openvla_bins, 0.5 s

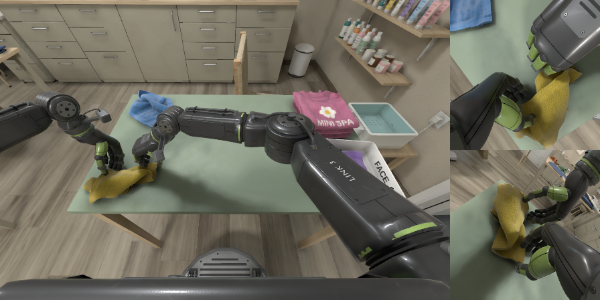R -256 47 600, -6 61 79, -100 -5 -3, 29, tips 15 25 125, 21 69 126, 4 69 125, -12 69 122, -27 72 110. L -370 60 559, 3 97 23, -12 23 -96, 38, tips 15 -21 125, 21 -74 125, 4 -73 125, -12 -74 122, -28 -76 109. Base. Head 0 52. Camera 521, 0 -62 -79

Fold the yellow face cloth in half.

128 130 131 128 128 128 65 128 133 127 128 125 127 128 127 128 128 123 128 128 123 128 128 128 128 128 128 128 100 128 128 128 128 128 128 128 128 128 128 128 128 128 128 128 128 128 128 128 128
